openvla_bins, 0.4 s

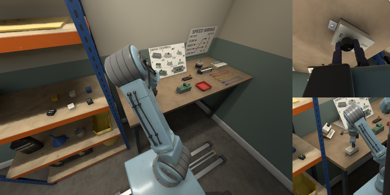R 33 14 730, 0 71 71, -44 64 -64, 27. Camera 593, 0 -70 -71

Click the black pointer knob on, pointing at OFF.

128 135 135 128 128 128 57
